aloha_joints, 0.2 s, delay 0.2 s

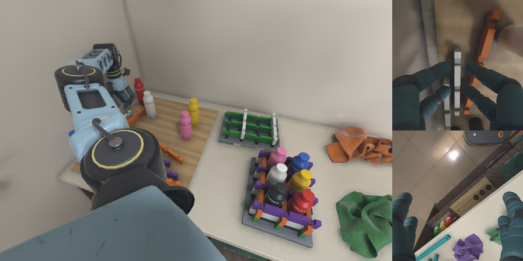R joints -8 126 23 119 -53 83 127, 379 -284 1163, 0 0 -100, 0 100 0, 112, tips 19 -66 131, 19 66 131, -19 66 131, -19 -66 131. L joints 90 105 -103 36 -80 83 -116, 108 800 978, 0 -1 -100, 68 -73 0, 18, tips 18 17 131, 19 -17 131, -19 -18 131, -19 17 131. Torso joints 752. Base. Head 62 45. Camera 90 74 1454, 33 62 -71, 88 -47 0
[1.575, 1.831, -1.792, 0.634, -1.394, 1.447, -2.030, 0.16, 0.018, 0.017, 0.131, 0.019, -0.017, 0.131, -0.019, -0.018, 0.131, -0.019, 0.017, 0.131, -0.146, 2.204, 0.404, 2.077, -0.920, 1.442, 2.214, 1.00, 0.019, -0.066, 0.131, 0.019, 0.066, 0.131, -0.019, 0.066, 0.131, -0.019, -0.066, 0.131, 0.752, 0.000, 0.000, 0.000, 1.081, 0.785]

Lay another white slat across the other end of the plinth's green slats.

[1.639, 1.788, -2.016, 0.572, -1.256, 1.358, -2.069, 0.17, 0.018, 0.017, 0.131, 0.019, -0.017, 0.131, -0.019, -0.017, 0.131, -0.019, 0.017, 0.132, -0.147, 2.204, 0.404, 2.077, -0.921, 1.442, 2.215, 1.00, 0.019, -0.066, 0.131, 0.019, 0.066, 0.131, -0.019, 0.066, 0.131, -0.019, -0.066, 0.131, 0.752, 0.000, 0.000, 0.000, 1.081, 0.784]
